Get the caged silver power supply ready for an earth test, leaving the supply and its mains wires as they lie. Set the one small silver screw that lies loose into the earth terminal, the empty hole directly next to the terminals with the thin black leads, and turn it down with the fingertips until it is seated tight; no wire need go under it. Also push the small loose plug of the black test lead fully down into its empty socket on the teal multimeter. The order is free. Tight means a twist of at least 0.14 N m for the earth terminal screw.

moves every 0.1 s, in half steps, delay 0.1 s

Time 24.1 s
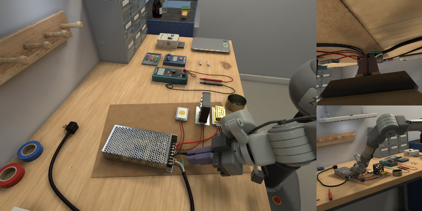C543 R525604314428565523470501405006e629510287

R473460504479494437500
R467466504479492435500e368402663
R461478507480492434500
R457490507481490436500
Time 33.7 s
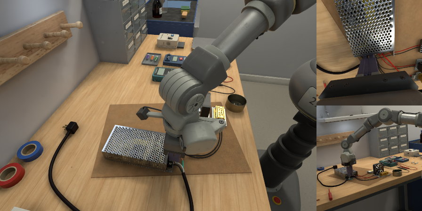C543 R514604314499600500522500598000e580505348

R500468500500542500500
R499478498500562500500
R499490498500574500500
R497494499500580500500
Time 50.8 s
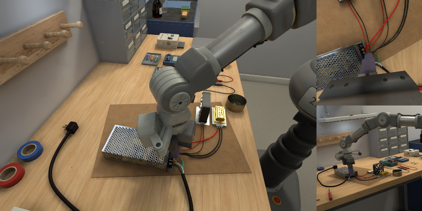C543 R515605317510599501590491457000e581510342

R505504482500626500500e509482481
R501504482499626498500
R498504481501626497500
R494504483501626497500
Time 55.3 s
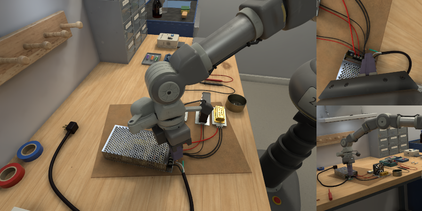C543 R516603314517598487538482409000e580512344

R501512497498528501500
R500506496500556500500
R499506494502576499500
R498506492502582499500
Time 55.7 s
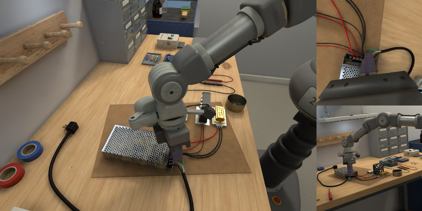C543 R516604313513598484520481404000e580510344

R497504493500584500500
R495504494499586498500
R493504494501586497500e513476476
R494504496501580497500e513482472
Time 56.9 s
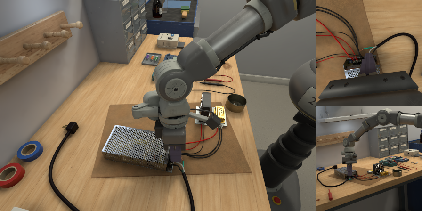C543 R515603312510598482499482402000e582505342

R505506511500426500500
R504514505500468500500
R502512499500518500500
R502506495498554501500
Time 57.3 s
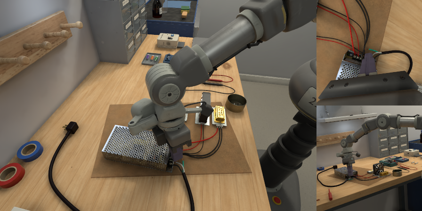C543 R516604314516598487537482409000e580512343

R499504494499578498500
R498504492499586498500
R497504493501586497500
R495504494502586499500
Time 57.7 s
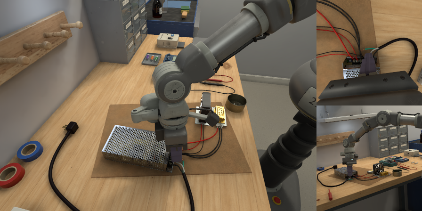C543 R515604312509598481496481402000e581507343

R493504494501586497500
R494502496499582498500
R495498498499558498500
R497492499502524499500
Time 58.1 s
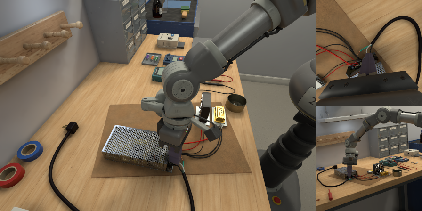C543 R514604311499598478450481416000e583501341

R503490501502474499500
R508492503500432500500
R510498507499406498500
R510500508497396499500
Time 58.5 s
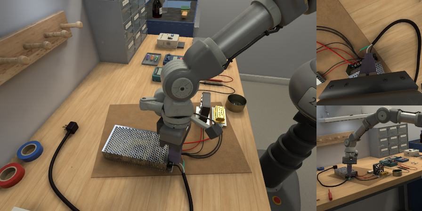C543 R514603311503598479465482408000e583501341

R510500511497394499500
R508500512497400499500
R505506511499430498500
R503512505500470500500
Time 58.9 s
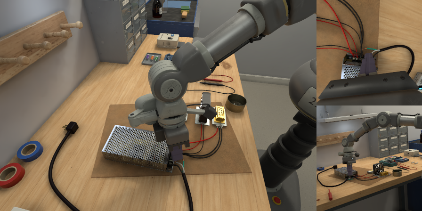C543 R516603313515598484525481405000e580509344

R502512499500518500500
R500506496500552500500
R499504494500572500500
R497504495500580500500
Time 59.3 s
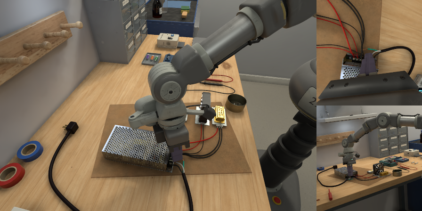C543 R516604313514598483516480403000e580510344

R497504493500582500500
R495504494501582497500
R493504494501582497500
R494502496501578497500
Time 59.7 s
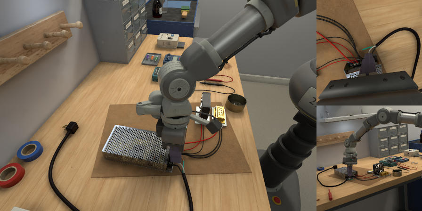C543 R514604312504597478470480407000e582503343

R495498498499556498500
R497492499499524498500
R503490501499476498500
R506492504500436500500
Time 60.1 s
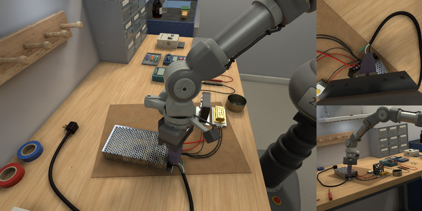C543 R514604311498597477445480419000e583500341

R510496507500410500500
R509500509498402501500
R509500509497400499500
R508500512497406499500
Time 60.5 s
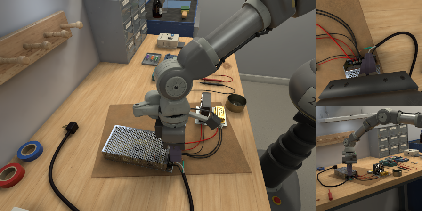C543 R515603312509597479493480402000e581504344

R506506508499434498500
R504512505500472500500
R502512499500524500500
R499506494498566501500
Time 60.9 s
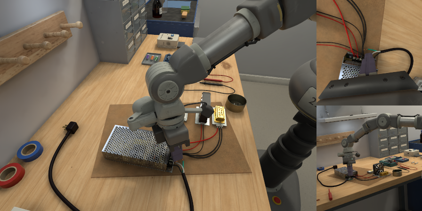C543 R516604313517597483527479406000e580512345

R497504493500592500500e509452491
R494504492499602498500e514452483
R492504493501602497500
R490504493499598498500
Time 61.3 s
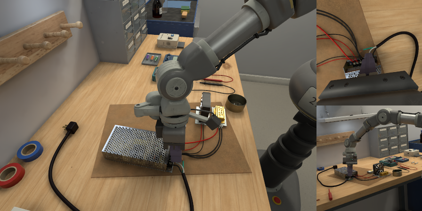C543 R515604312505597477477478405000e581504344

R492498497501568497500
R496492500502528499500
R503490503502464499500
R509492505500410500500
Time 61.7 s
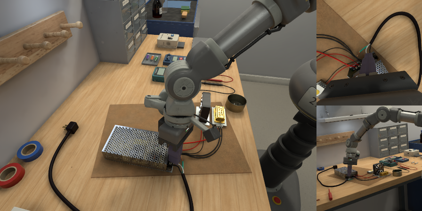C543 R513604311498597476446479418000e583500341

R511496510497372499500
R510500513497368497500
R508500512497406499500
R505500506497452499500
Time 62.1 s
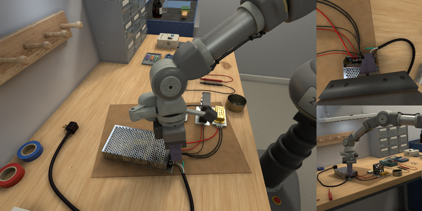C543 R515603313515597480512478403000e580507345

hold
hold
hold
R502506499
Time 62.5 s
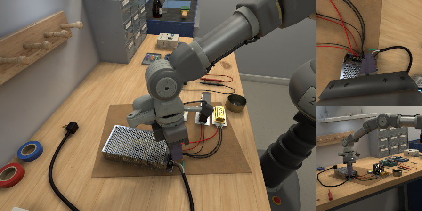C543 R516603313517597481524477405000e580511345

R502512499500506500500
R501512497500532500500
R497506495500562500500
R497506493500586500500
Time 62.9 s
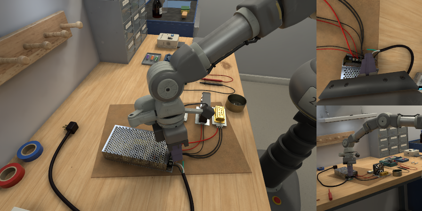C543 R516604313515597479514477404000e580511345

R494504492502594499500
R492504493502596499500
R491504495501592497500
R494498496499564498500
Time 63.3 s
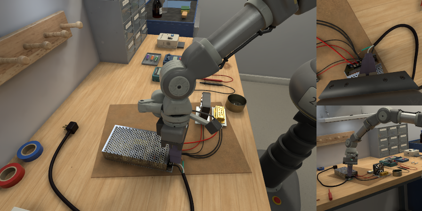C543 R514604311501597475462477410000e582502344

R497492499499526498500
R503492503499464498500
R509492505500410500500
R511498510499374498500
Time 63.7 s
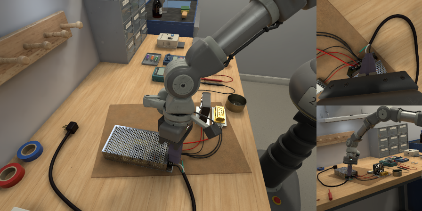C543 R514603311500597474455477414000e583499343

R510500513497370499500
R508506512497408499500
R505512506497458499500
R502510499500518500500
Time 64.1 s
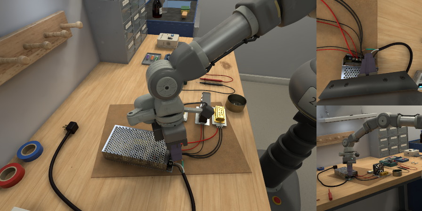C543 R515604313517596479519476405000e579511346

R500506496500560500500
R497506493500586500500
R494504492499594498500
R492504493501594497500
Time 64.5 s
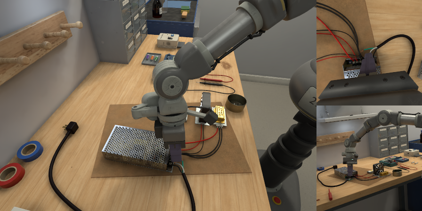C543 R515604312509596474488476404000e580507346

R493502494501590497500
R494498496501564497500
R497492499501526497500
R504490500499464498500
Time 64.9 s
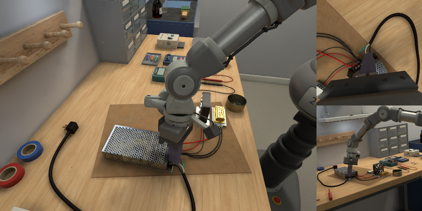C543 R513604311497596473445476420000e582499344

R509492505500412500500
R511496510498378501500
R510500513497374499500
R508506512497410499500
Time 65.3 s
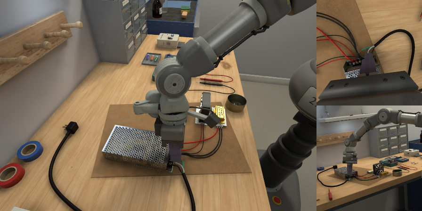C543 R515603312510596475491476403000e581504346

R505512506497458499500
R502512499500516500500
R500506496500558500500
R497504493500584500500
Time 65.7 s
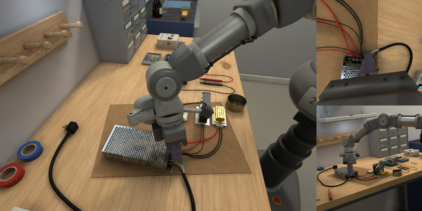C543 R515604313516596477512475404000e579512347

R495504494499594498500e515444489
R492504493499594498500
R493504494501588497500
R494498496501562497500
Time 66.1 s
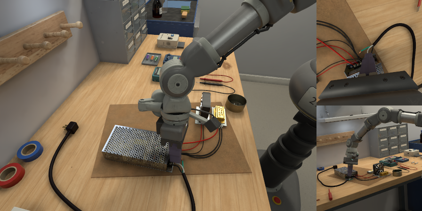C543 R514604311501596471462474411000e581502346

R497492499501526497500
R504490500499468498500
R509492505500418500500
R510498508498384501500
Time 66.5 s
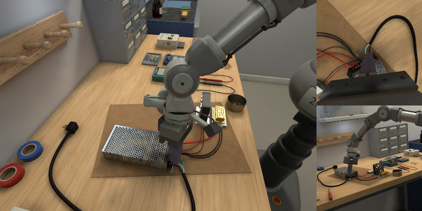C543 R514603311500596471455474415000e582499344

R510502513497380499500
R507506510497416499500
R505512506497462499500
R502510499500518500500
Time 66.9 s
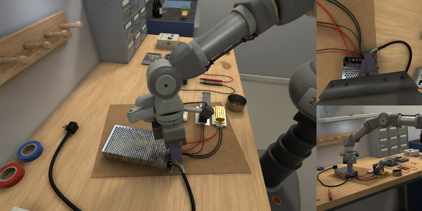C543 R515604313517596476513474404000e579510347

R500506496500556500500
R497504495500578500500
R495504494499586498500
R493504494501588497500
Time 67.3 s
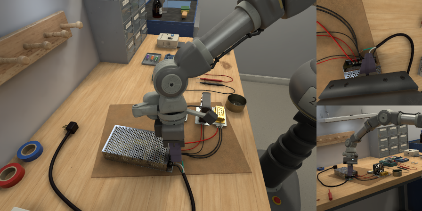C543 R515604312508595471485473405000e580506348

R493504494501584497500
R494498496502560499500
R497492499500526500500
R503490501499468498500
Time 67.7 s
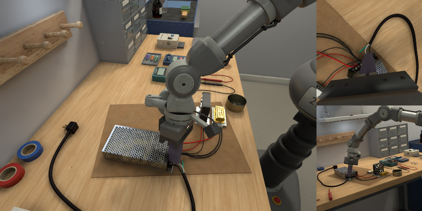C543 R514604311496595471446473420000e582499345

R508492503499418498500
R510496508499386498500
R510502513497382499500
R509506509497416499500
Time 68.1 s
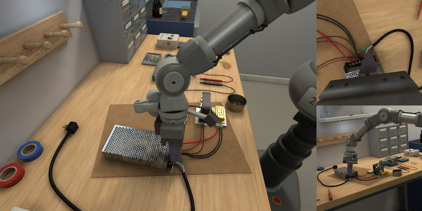C543 R515603312510595472487473405000e580504347

R505512506497462499500
R502512499500516500500
R498506496500556500500
R497504495500578500500
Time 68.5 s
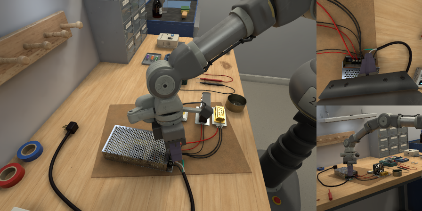C543 R515604313516595473506472404000e579512348

R495504494500586500500
R493504494500586500500
R493504494501582497500
R495498498501558497500
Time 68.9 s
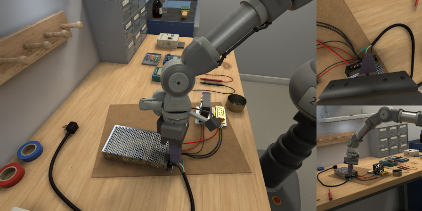C543 R514604311500595469460471413000e581501348

R497492499501524497500
R503490501499468498500
R509492505497420499500
R510496508497388499500
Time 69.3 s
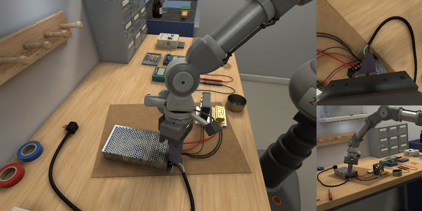C543 R514603311499595469454472416000e582498346

R510500511497386499500
R507500510497418499500
hold
R503500503500488500500
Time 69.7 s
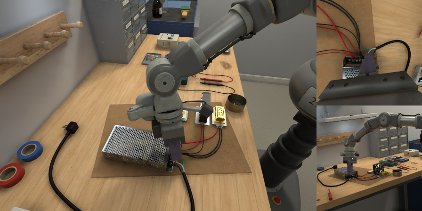C543 R515603313518595473510471405000e579510349

hold
hold
R500506500
R499512498500504500500
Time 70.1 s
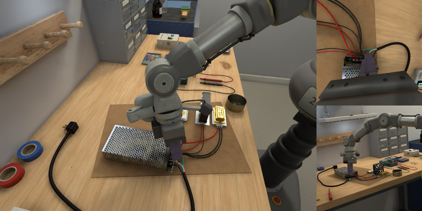C543 R516603313518595474512471405000e579512349

R498512496500528500500
R497506495500554500500
R497506493500576500500
R495506494500582500500e514442487
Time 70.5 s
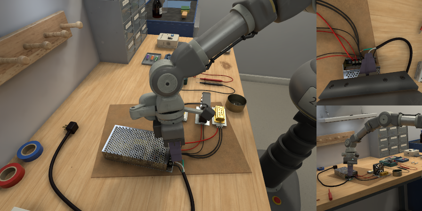C543 R515604312513595470494471405000e579509349

R493504494500584500500
R493504494501580497500
R494498496501556497500
R497492499501522497500
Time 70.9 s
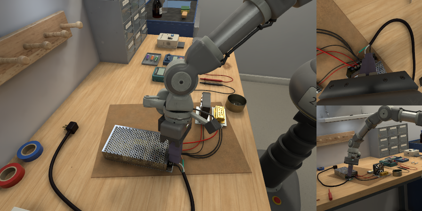C543 R514604311497595468450470419000e581499347

R503492501499468498500
R508492503499422498500
R510498508498390501500
R510500511497386499500
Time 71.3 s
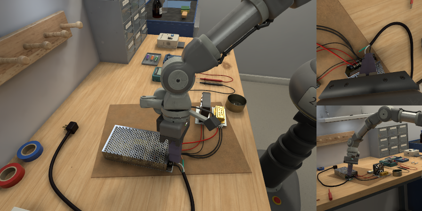C543 R514603311504595468468471410000e581500348

R510506511497418499500
R505512506497464499500
R502512499500516500500
R498506496500552500500
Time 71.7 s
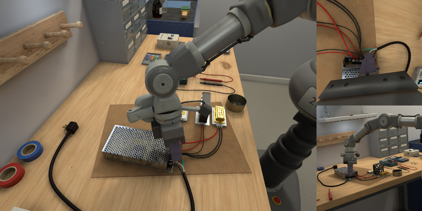C543 R515604313518594472509470405000e578512349

R497504493500574500500
R495504494500582500500
R493504494500584500500
R493504494501580497500
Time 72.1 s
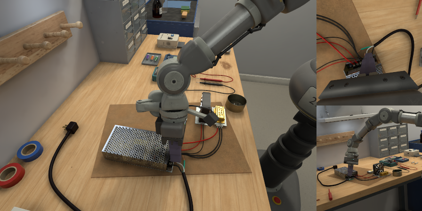C543 R514604312504594466471469410000e580504350

R494498496501556497500
R497492499501522497500
R503490501499468498500
R508492503499422498500
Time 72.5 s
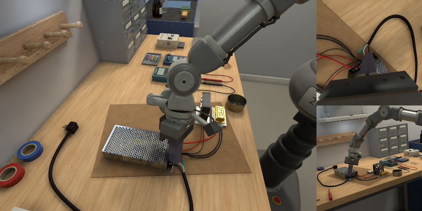C543 R513604311495594467446469421000e582497347

R510498508497392499500
R510502511497390499500
R509506509497422499500
R505512506500464500500
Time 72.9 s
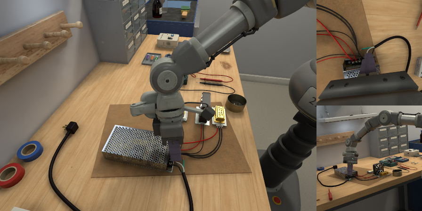C543 R515603312515594469500469405000e579507350

R503512501500516500500
R498506496500552500500
R497504495500574500500
R495504494500580500500
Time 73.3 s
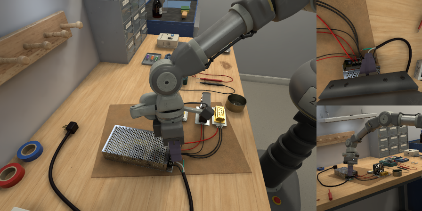C543 R515604312512594468492468405000e579509350

R493504494499582498500
R494504496501578497500
R495498498501556497500
R497492499501522497500
